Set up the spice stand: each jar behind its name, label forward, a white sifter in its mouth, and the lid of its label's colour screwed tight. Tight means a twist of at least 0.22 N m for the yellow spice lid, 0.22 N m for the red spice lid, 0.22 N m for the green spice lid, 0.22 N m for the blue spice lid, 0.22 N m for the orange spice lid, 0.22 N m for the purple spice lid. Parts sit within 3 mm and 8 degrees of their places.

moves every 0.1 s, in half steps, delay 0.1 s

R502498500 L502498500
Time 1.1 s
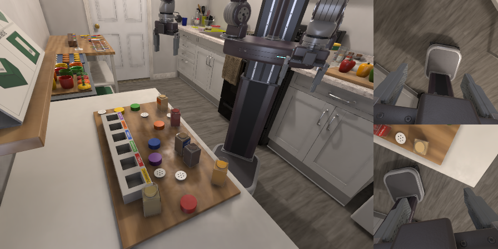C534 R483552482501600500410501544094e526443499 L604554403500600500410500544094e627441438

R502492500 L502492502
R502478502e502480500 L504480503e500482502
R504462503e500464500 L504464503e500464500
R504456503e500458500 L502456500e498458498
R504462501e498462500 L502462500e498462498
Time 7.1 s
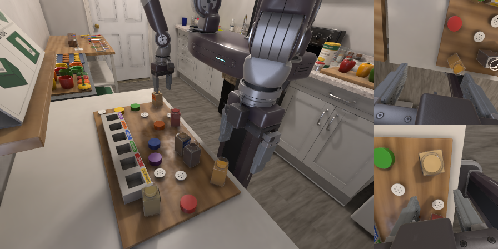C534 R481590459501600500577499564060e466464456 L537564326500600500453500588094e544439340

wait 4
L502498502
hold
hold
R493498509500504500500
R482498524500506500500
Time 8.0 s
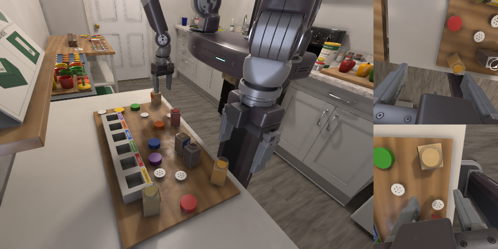C534 R481590459501600500577499563060e466464458 L537564326500600500453500588094e544439340

R467500546500506500500
R457500561500506500500 L502498502
R464498552
R477498533
R490498515
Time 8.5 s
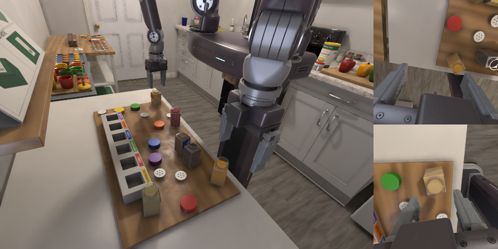C534 R472590471501600499580500560060e465463472 L537564326500600500453500588094e544439340

hold
hold
hold
hold
hold
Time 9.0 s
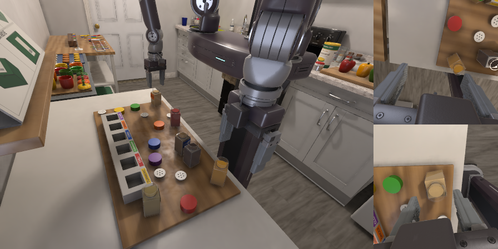C534 R472590471501600500580499560060e465463473 L537564326500600500453500588094e544439340

hold
R502498502
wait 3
R502516500
R502534500
R502546502
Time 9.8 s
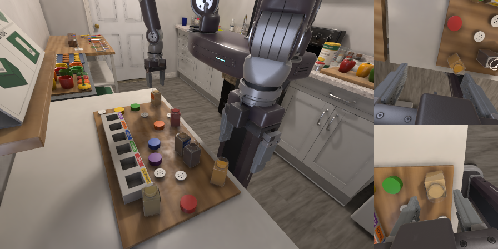C534 R472593471501600500580499560060e463467473 L537564326500600500453500588094e544439340

R500550502
R502544502
R502532500
R502518500
R502508500
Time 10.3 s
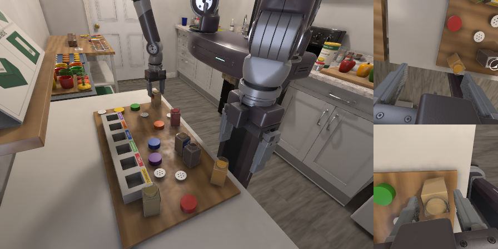C534 R472604472501600500580499560060e460478474 L537564326500600500453500588094e544439340

hold
hold
R502498500500500500477
hold
hold
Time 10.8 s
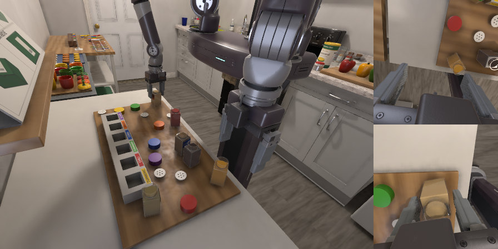C534 R472605471501600500580499560043e459478474 L537564326500600500453500588094e544439340

hold
R502498502500500502492
hold
hold
hold
R500486498500498500500
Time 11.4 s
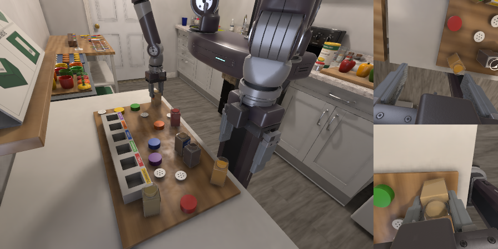C534 R472605472500600500580500560043e460478474 L537564326500600500453500588094e544439340

R499470496500492500500
R494448483500470500500
R488432468500446500500
R481446451500422498500
R475472434500404498500
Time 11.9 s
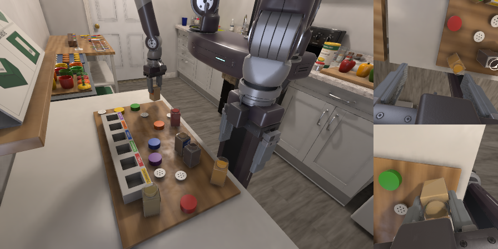C534 R469592465500600500551499586043e463465465 L537564326500600500453500588094e544439340

R465490416500396500500
R457496403498396500500
R452498394498398500500e497500411 Le500500502
R451498390498402500500e488502411 Le499500504
R453500390498406500500e505508422 Le500500502
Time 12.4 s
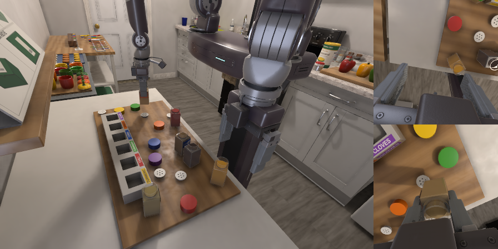C534 R459591442501600501468500595043e462464441 L537564326501600500453500588094e544439340

R453500392500406502500e515514434
R461498404498402502500e514516447 Le504502503
R465496416498396500500
R468496429498394500500
R473498436500396500500
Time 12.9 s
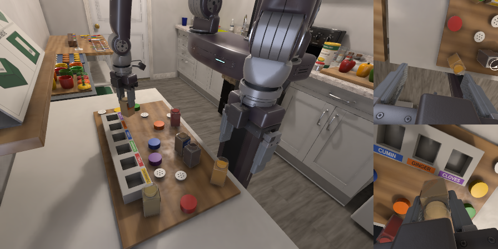C534 R447591416501600501405500530043e465468427 L537564326500600500453500588094e544439341

R474500442500402502500
R477498448498412502500
R485498464498438500500
R493498481498466500500
R495496493498486502500
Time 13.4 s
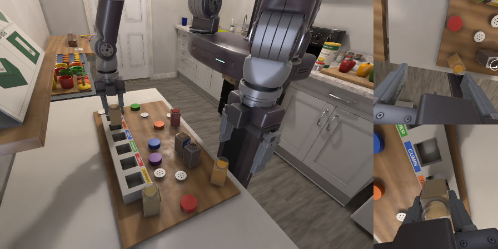C534 R441591402501600500411501455043e466471422 L537564325500600500453500588094e544439341

hold
L502498502
R502500502500500500500
R502502502
R499510506
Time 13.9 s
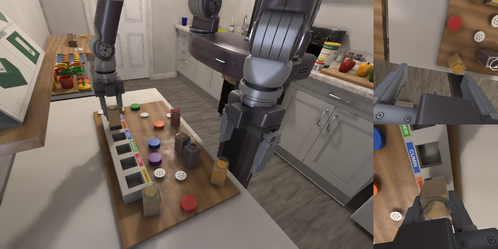C534 R441591401500600500412500453043e466472422 L537564326500600500453500588094e544439341

R496522512
R499534510
R499538504
R500532502
R502524500
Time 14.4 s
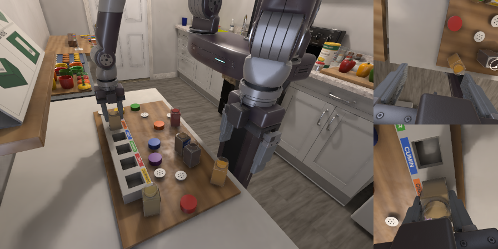C534 R440600403501600500412500453043e463479421 L537564326500600500453500588094e544439341

R502514502
R502504502
hold
hold
R502500502500500500513
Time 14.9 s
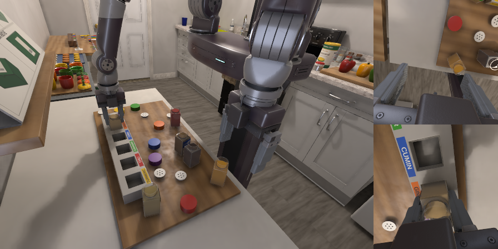C534 R440602403500600500412500453043e463481421 L537564326500600500453500588094e544439341

hold
hold
hold
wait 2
R500484500
R500466500500500500504
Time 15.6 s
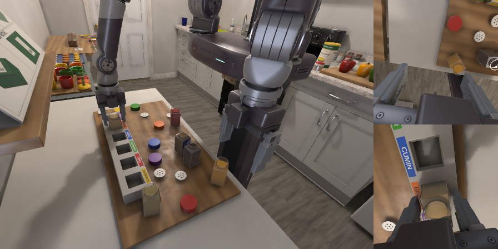C534 R440601403500600500412500453056e463480421 L537564326500600500453500588094e544439341

R502444502
R507432505500502500500
R527448512500510500500
R551472521500520498500
R582490536500532498500
